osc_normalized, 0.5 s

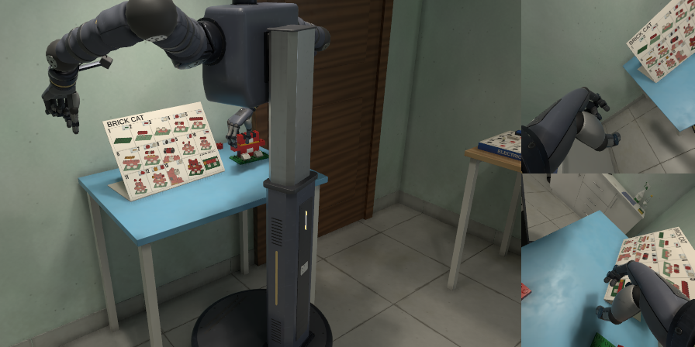R 262 -244 131, 0 0 -100, 25 97 0, 49, tips 15 15 124, 23 78 125, 6 79 125, -10 40 66, -21 39 60. L 291 449 373, 0 0 -100, -94 34 0, 31, tips 15 -15 124, 15 -78 125, 6 -43 74, -10 -40 66, -21 -40 59. Base. Camera -778 1125 722, 52 -76 -39, -82 -57 -1

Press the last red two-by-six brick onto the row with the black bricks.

[-0.260, 0.025, -0.073, 0.000, -0.004, 0.573, -0.03, 0.000, 0.000, 0.000, 0.000, 0.000, 0.000, 0.000, 0.000, 0.000, 0.000, 0.000, 0.000, 0.000, 0.000, 0.000, 0.000, 0.000, 0.000, 0.000, 0.000, 0.000, 0.36, 0.000, 0.000, 0.000, 0.000, 0.000, 0.000, 0.000, 0.000, 0.000, 0.000, 0.000, 0.000, 0.000, 0.000, 0.000, 0.000, 0.000, 0.000]
